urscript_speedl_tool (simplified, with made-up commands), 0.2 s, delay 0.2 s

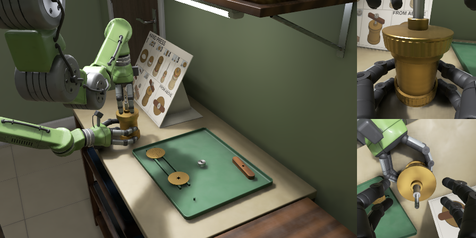R -202 546 1146, 0 100 1, -12 -1 99, 84, tips 19 -50 146, 18 50 146, -18 50 146, -18 -50 146. L -206 650 1143, 76 20 62, 63 -1 -77, 58, tips 18 36 146, 18 -37 147, -18 -43 146, -18 42 146. Base. Camera 683, -2 47 88, 100 3 0

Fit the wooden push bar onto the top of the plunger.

right: speedl(in_tool([0.002, 0.002, -0.059, 0.00, 0.00, 0.00]), a=5)
right: rq_move(86)
right: set_thumb([0.000, 0.000, 0.000])
right: set_index([0.000, 0.000, 0.000])
right: set_middle([0.000, 0.000, 0.000])
right: set_ring([0.000, 0.000, 0.000])
left: speedl(in_tool([0.000, 0.000, 0.000, 0.00, 0.00, 0.00]), a=5)
left: rq_move(168)
left: set_thumb([0.000, 0.000, 0.000])
left: set_index([0.000, 0.000, 0.000])
left: set_middle([0.000, 0.000, 0.000])
left: set_ring([0.000, 0.000, 0.000])
set_base([0.000, 0.000, 0.00])
